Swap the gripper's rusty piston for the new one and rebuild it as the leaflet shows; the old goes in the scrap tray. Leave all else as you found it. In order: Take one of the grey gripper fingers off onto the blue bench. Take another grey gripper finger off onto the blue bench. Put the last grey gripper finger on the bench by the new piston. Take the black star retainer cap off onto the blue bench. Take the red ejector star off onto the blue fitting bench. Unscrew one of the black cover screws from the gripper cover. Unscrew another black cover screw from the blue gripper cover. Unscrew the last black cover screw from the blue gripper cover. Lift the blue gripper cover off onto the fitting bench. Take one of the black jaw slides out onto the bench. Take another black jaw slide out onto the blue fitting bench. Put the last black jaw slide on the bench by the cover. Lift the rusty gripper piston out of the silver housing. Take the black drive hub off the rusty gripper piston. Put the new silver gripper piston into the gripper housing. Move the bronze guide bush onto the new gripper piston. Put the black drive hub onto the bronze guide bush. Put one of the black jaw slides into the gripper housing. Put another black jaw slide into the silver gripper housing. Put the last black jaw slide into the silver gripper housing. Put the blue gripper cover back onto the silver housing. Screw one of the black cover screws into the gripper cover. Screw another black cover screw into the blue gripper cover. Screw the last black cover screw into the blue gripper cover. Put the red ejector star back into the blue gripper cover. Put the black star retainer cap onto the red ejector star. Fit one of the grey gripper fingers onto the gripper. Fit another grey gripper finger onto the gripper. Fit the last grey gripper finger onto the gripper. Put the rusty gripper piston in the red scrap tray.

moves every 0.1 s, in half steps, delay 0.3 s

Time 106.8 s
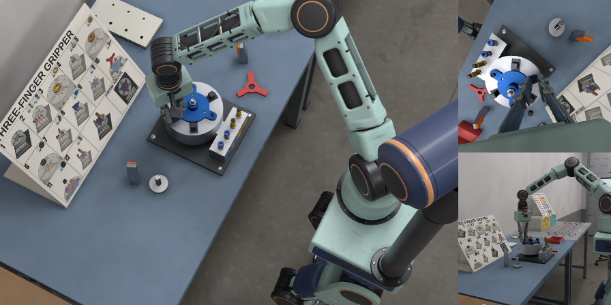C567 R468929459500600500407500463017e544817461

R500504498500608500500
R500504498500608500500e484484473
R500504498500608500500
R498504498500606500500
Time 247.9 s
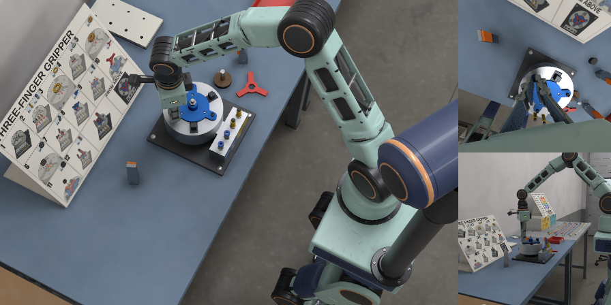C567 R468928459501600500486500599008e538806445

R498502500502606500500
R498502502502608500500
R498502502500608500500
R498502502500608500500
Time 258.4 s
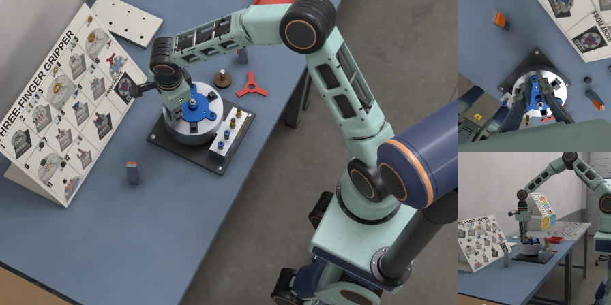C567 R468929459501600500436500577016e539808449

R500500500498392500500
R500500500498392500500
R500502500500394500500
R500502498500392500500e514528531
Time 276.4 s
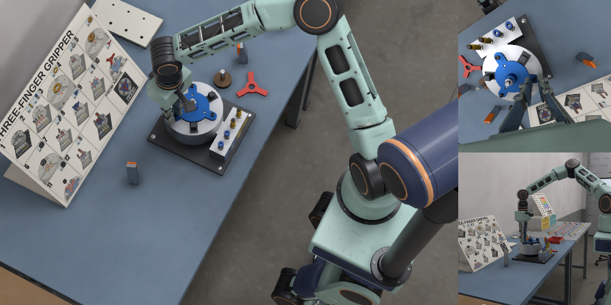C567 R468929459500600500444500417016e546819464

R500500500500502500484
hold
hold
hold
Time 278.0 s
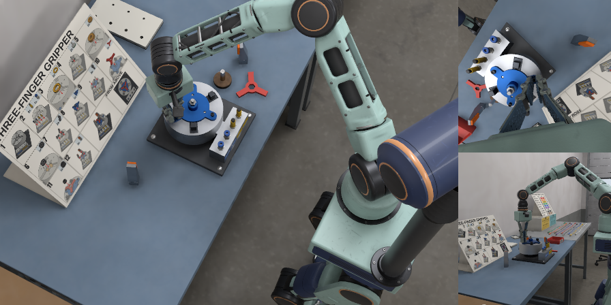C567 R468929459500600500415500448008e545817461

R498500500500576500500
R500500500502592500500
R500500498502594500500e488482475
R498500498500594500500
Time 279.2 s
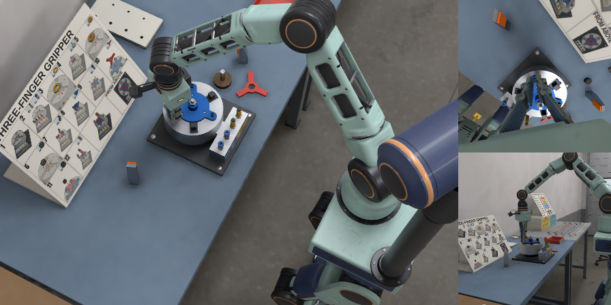C567 R468929458501600500451501587009e539808448

hold
hold
hold
R500500502502540500500e497496492
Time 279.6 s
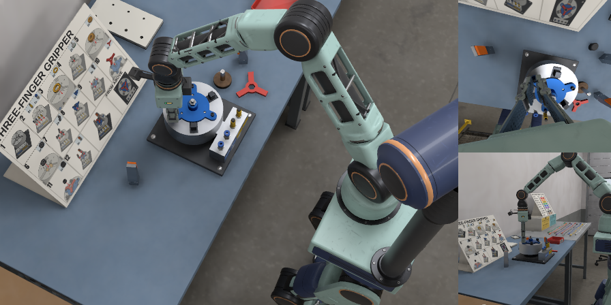C567 R468929459501600500501500600008e536806443

R500500502502580500500
R500500502502594500500
R500500502500594500500
R502500500500594500500
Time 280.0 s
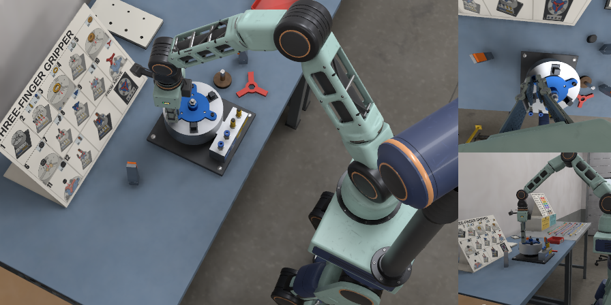C567 R468929459501600500520500598009e536806442

R502498500502594500500
R502498500502594500500
R500500500502594500500
R500500500500596500500
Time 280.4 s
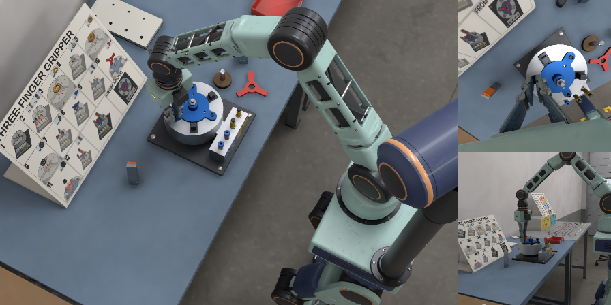C567 R468929459501600500579500561008e533804437

R500500500500596500500
R500500500500594500500e489498479
R500500500502588500500
R498500500502554500500
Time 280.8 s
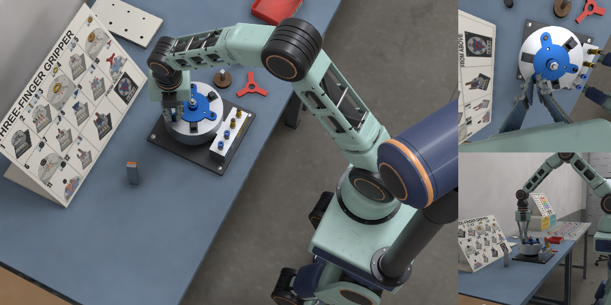C567 R468929459501600500600499494009e530803430

R498500500500520500500
hold
hold
R498500500500540502500
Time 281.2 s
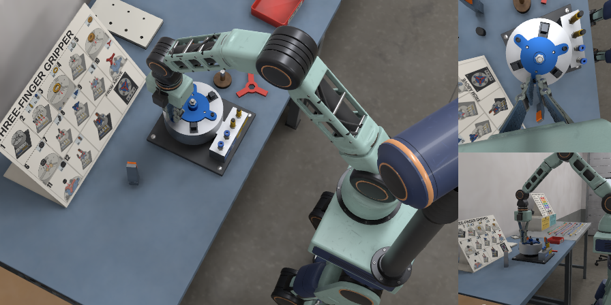C567 R469929459501600501585499447008e528803426

R498500498500580502500
R498500500500594500500
R498500500500596500500
R498500502502596500500
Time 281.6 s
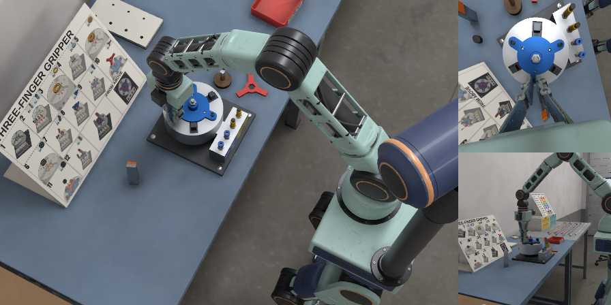C567 R469929459501600500572500431009e527803425

R498500502502590500500
R500500502500556500500
R500500502
hold
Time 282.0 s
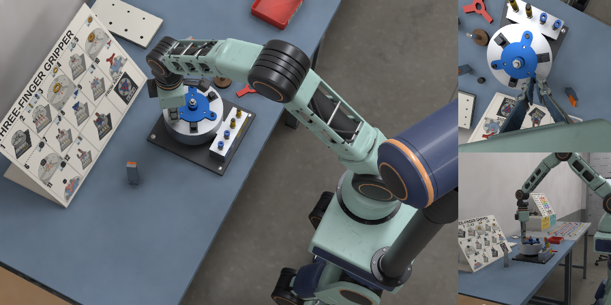C567 R468929459501600500509500400009e524803419

hold
R500500500502500500515
R500500500502500500508
hold
hold
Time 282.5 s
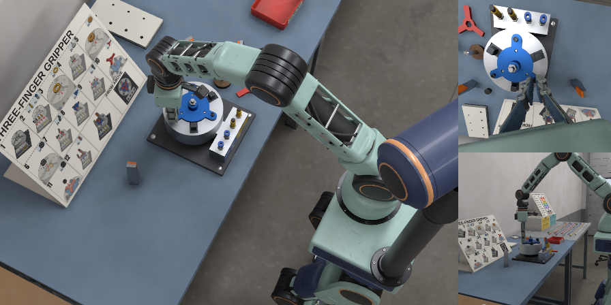C567 R468929459501600500493500400008e523804417

R502500500500476500500e507498514
R502500500500432500500
R500500500500400500500
R498500500500390500500
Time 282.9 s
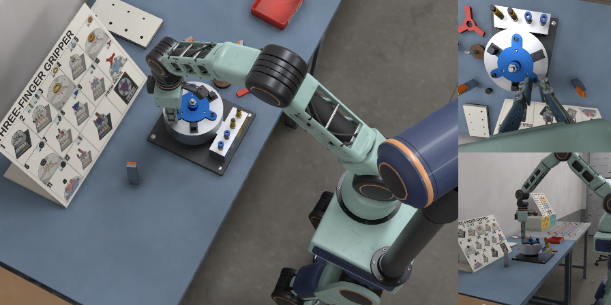C567 R468929459501600501493501400017e523804417

R498500500500388500500
R500500500500390500500
R500500500500392500500
R500500500500390498500e519502537
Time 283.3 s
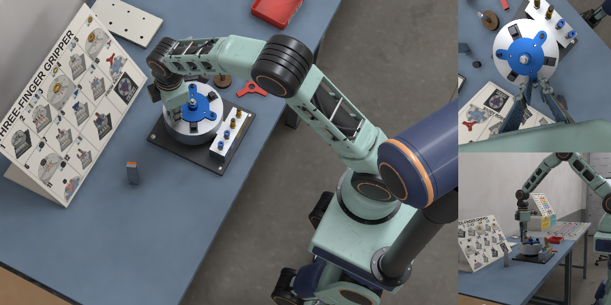C567 R468929459500600501554500416017e526803422

R502500500500390498500
R502500500498390500500
R500500498498388500500
R500500500500390500500
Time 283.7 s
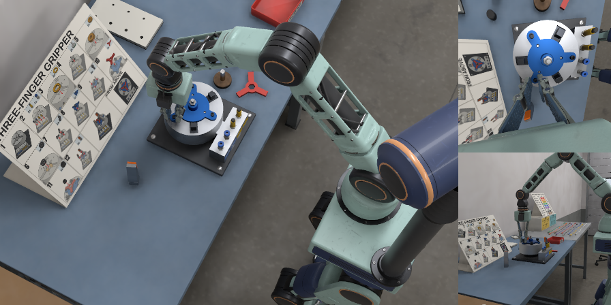C567 R468929459501600501599500483017e529803429

R500500500500390500500
R500500500500390500500
R500500500500390500500
R500500500500390498500e517514537
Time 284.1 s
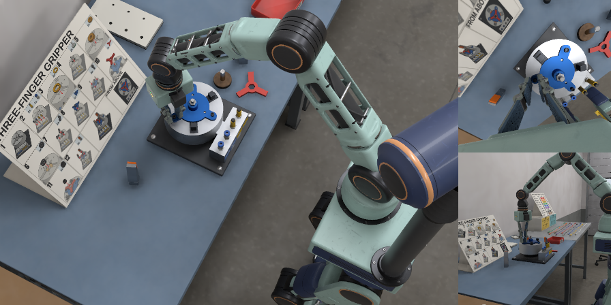C567 R468929459500600500579500561017e533804436

R500500500500392498500
R500500502500390500500
R500500500500388500500
R500500500500390500500
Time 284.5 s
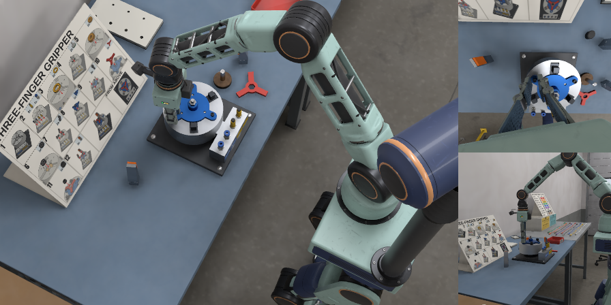C567 R468929459501600500508500600017e536806443

R500502500500390500500
R500502500500390500500
R500500500500390500500e517524537
R500500500500390500500
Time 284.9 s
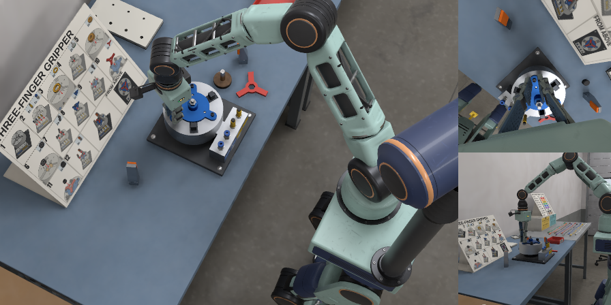C567 R468929459500600500432500574017e540808449

R500500500500388498500
R500500498500390498500
R500500500500392500500
R500502500500390500500e516530533
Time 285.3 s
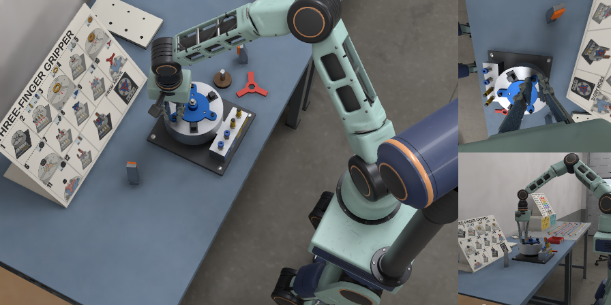C567 R468929459500600500400500500017e543813457

R500500500500414500500
R500500500500456500500
R500500500
hold
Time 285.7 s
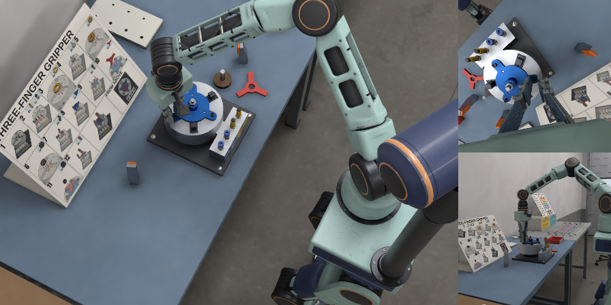C567 R468929459500600500432500427017e546818463

hold
R500500500500502500484
hold
hold
hold
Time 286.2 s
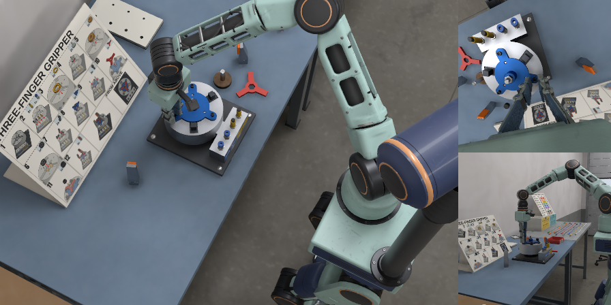C567 R468929459500600500447500415017e546820465

hold
hold
R500500500500520500500
R500500500498558500500
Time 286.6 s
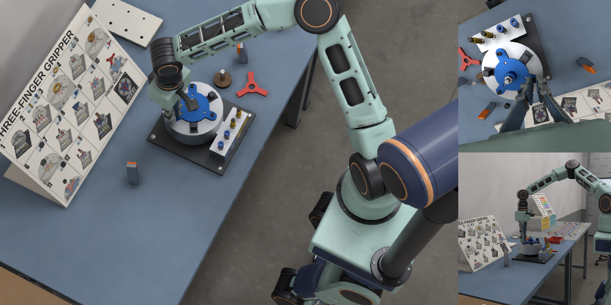C567 R468929459500600500447500415009e546820465

R500500500498586500500
R500500500500594500500
R500500498502596498500
R500500498500594498500e486482477
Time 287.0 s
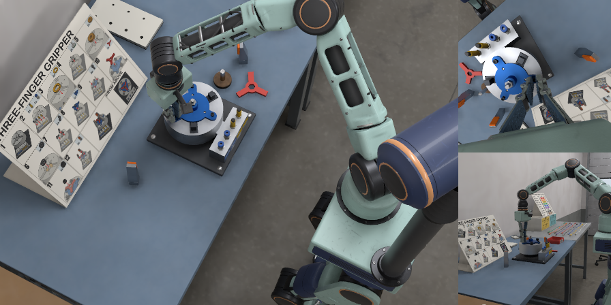C567 R468929459500600499425499434008e546819463

R498500500500580500500
R498500500500556502500
R498500500502538500500
R498500500500532500500
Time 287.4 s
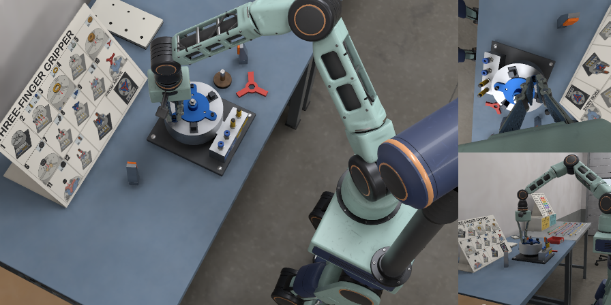C567 R468929459501600499400501497009e543814458

R498500500500532500500
R498500500500530500500
R498500500500544500500
R498500500500570500500
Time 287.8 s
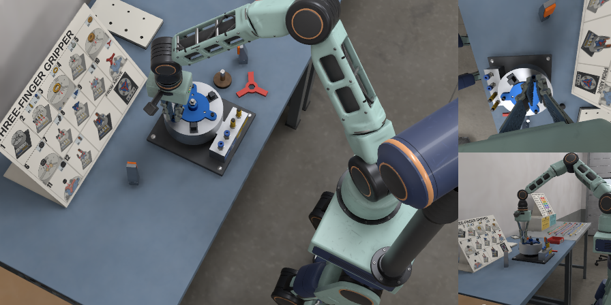C567 R468929459500600500404501527008e542812455

R498500500500588500500
R498500500502594500500e490486475
R498500502502574500500
R500500502500536500500
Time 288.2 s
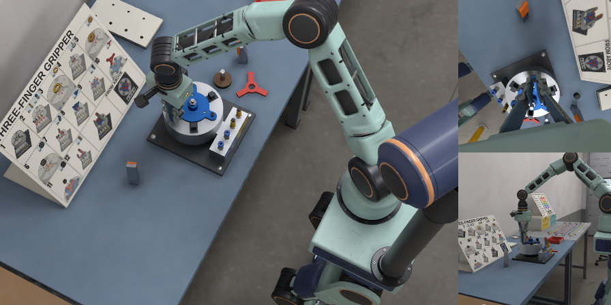C567 R468929459501600499423501564009e540810452

R500500502500510500500
hold
hold
R500500502500538500500
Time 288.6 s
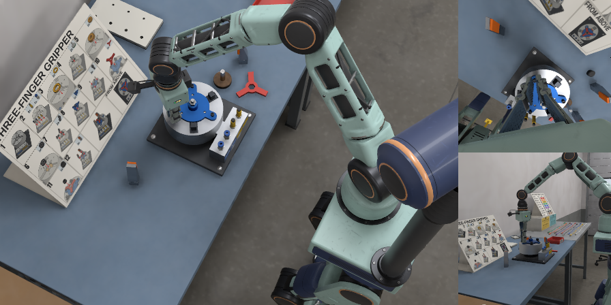C567 R468929459501600500456501590009e538808448

R500500502500578502500
R500500502502594500500
R500500502502594500500
R500500502500596500500
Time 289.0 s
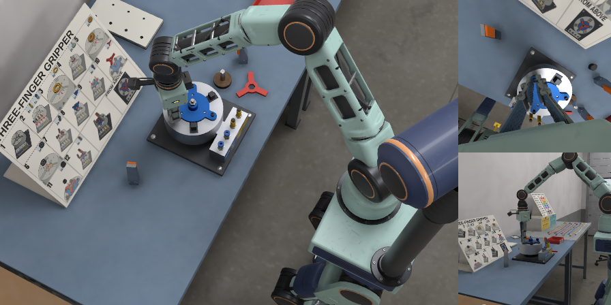C567 R468929459501600499475501597008e538808447

R500500502500590500500
R500500500500568500500
R500500500502546500500
R500500500502534500500
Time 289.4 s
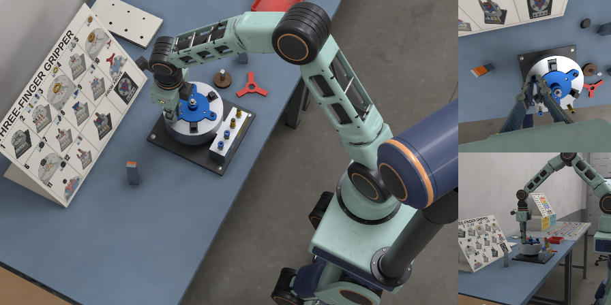C567 R468929459500600499543500590009e535805440

R500500500500532500500
R500500500500530500500
R500500500500534500500
R502500500500558500500
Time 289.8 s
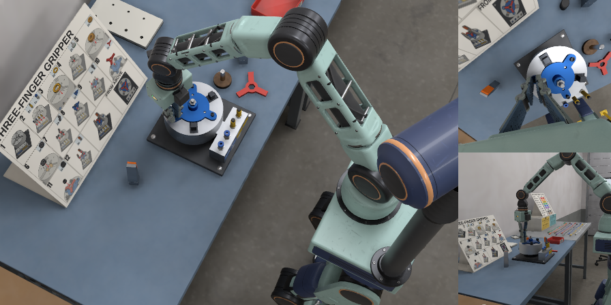C567 R468929459500600500572500569008e533804437

R500500500500582500500e491496485
R500500500500592500500
R500500500500588500500
R500500498500556500500
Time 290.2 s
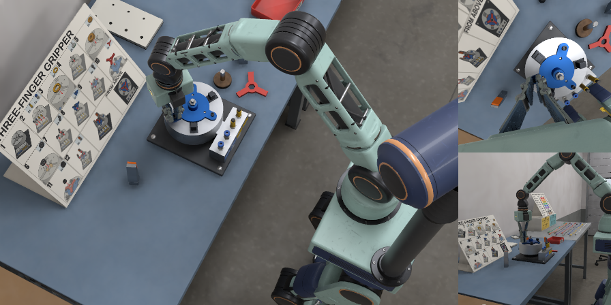C567 R468929459500600500592500539009e532803434

R498500498500520500500
hold
R498500500500500500500
hold
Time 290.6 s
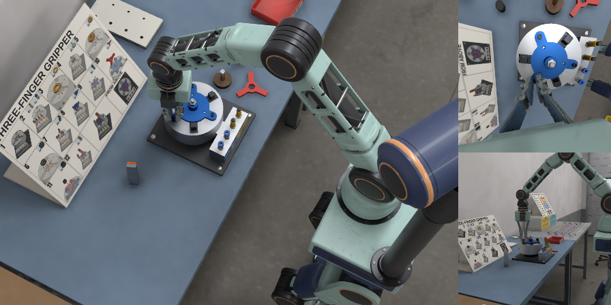C567 R468929459501600500599499489009e530803430

R498500500500506500500
R498500500500542500500
R498500498500580500500
R498500498500598500500
R498500500500602500500
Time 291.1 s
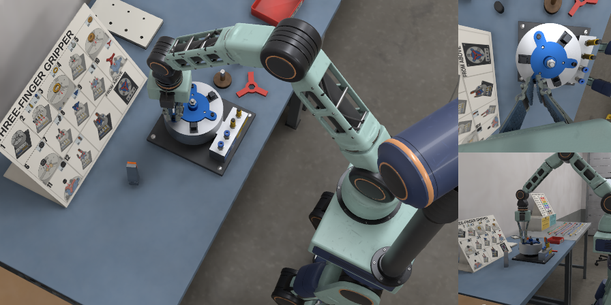C567 R468929459501600500599499487009e529803430

R498500502502602500500
R500500502502600500500
R500500502502576500500
R500500502500548500500
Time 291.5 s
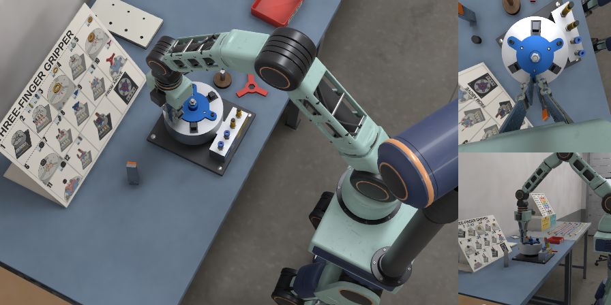C567 R468929459501600499570499429009e526803425

R500500502500536500500
R500500502502534500500
R500500502502534500500
R500500502500532500500e500500496
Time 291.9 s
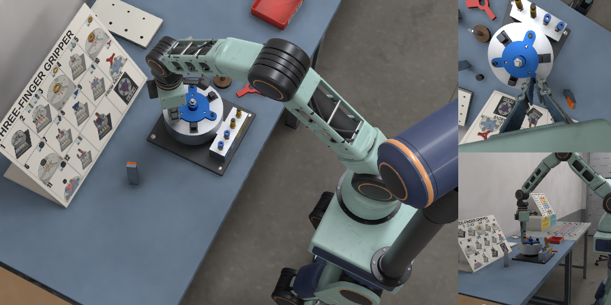C567 R468929459501600500520499402008e524803420

R500500502500520500500
hold
hold
R500500502500500500514
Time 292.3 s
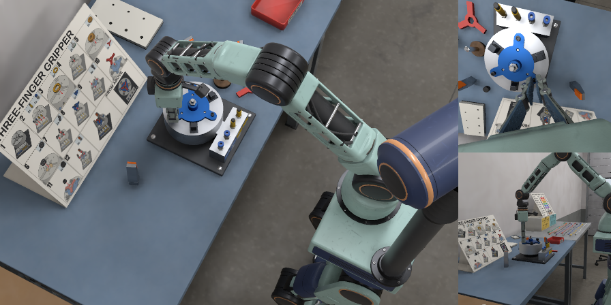C567 R468929459501600500495500400008e523804418

R500500502500500500508
R500500500
hold
R500500498500492500500
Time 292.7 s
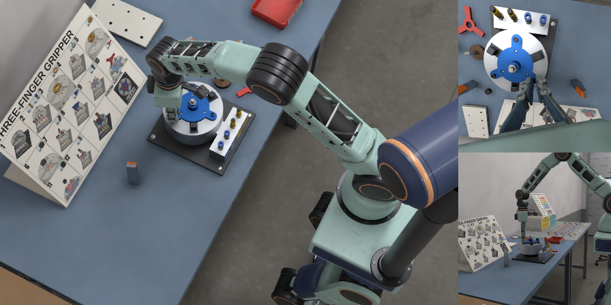C567 R468929459501600500492500400010e523804418

R500500500500454500500
R502500500500412500500
R500500500500394500500
R500500500500390500500
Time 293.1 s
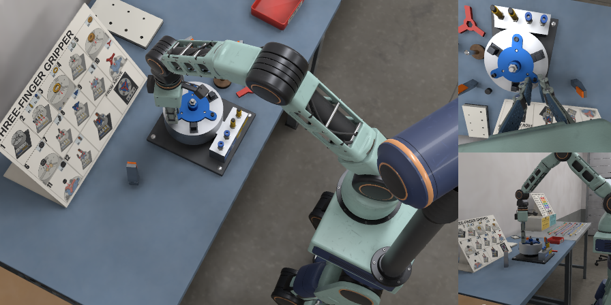C567 R468929459501600500495500400017e523804418

R500500500500390500500
R500500500500390500500e523498537
R500500500500390500500
R500500502498390500500
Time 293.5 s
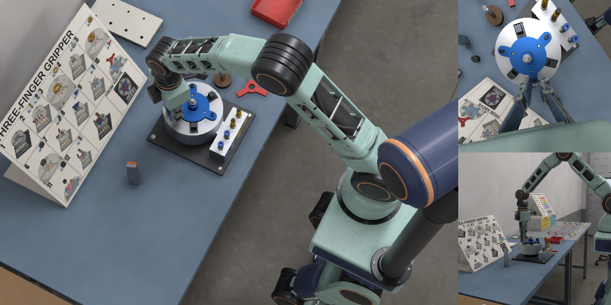C567 R468929459501600500562500422017e526803423

R500500500498390500500
R500500500500390500500
R500500500500390500500
R500500500498390500500
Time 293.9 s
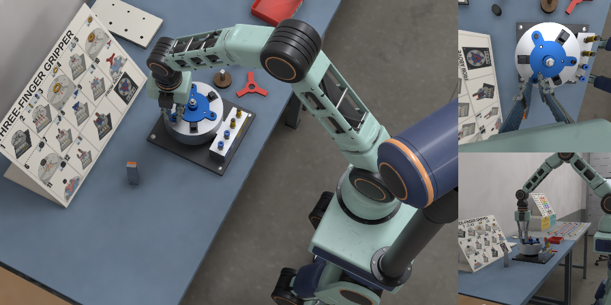C567 R468929459501600500600499493017e530803430

R500500500498392500500
R500500500500390500500
R500500498500388500500e518510535
R500500500500390500500
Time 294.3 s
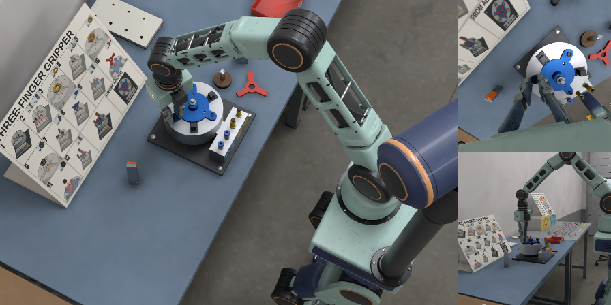C567 R468929459500600500572500569017e533804437

R500500502500392500500
R500502500500390500500
R500500500500390500500
R502500500500390500500e519520537
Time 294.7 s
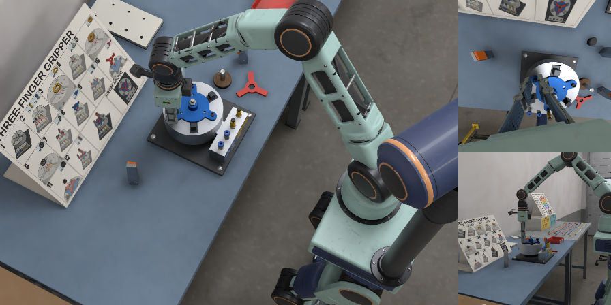C567 R468929459500600500498500600017e537806444

R500500500500390500500
R500502500500390500500
R498500500500392500500
R500500500500390500500
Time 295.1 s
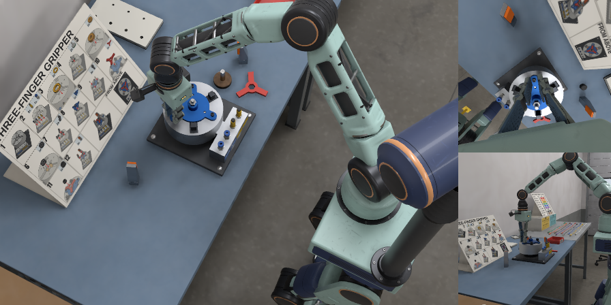C567 R468929459500600500425500566017e540809451

R500500500500390500500
R502502498500390500500e514528533
R500500500500390500500
R500500502500398500500
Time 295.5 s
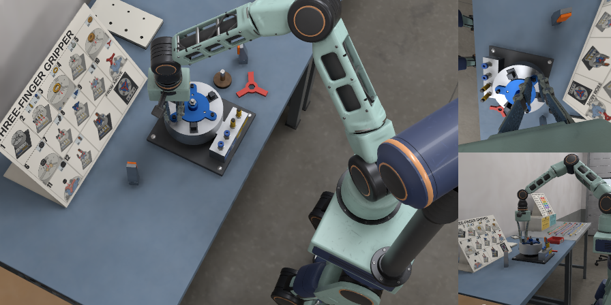C567 R468929459500600500401500489017e543814458

R500500500500434500500
hold
hold
hold
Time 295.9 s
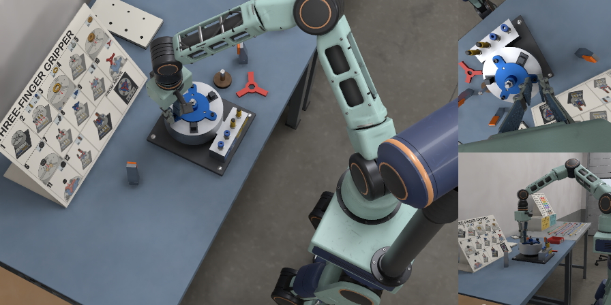C567 R468929459500600500439500421017e546819464

R500500500500500500484
hold
hold
hold
